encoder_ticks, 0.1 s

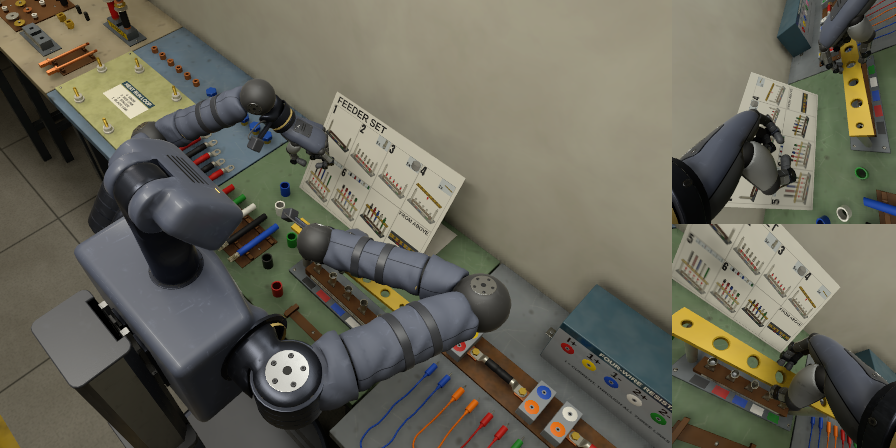R joints 90 23 -101 133 48 -96 112, 397 -28 986, 0 0 -100, 100 -1 0, 28, tips 15 24 124, 24 67 125, 7 67 125, -10 43 56, -22 42 51. L joints 50 50 -33 121 74 -85 -4, 483 185 1066, 10 7 -99, -57 82 0, 9, tips 17 -30 106, 18 -64 108, 6 -43 74, -10 -40 66, -22 -39 59. Torso joints 728. Base. Camera -94 -491 2027, 42 43 -80, 72 -70 0
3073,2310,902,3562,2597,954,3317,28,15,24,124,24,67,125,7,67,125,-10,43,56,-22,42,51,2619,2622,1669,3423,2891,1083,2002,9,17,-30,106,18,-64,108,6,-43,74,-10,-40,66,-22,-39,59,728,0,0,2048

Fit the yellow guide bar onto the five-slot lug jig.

3067,2292,906,3545,2613,934,3332,13,19,60,110,22,50,119,5,50,118,-10,43,56,-22,41,51,2619,2622,1670,3423,2891,1083,2002,10,17,-30,106,18,-65,107,6,-44,74,-10,-40,66,-21,-39,59,728,0,0,2048
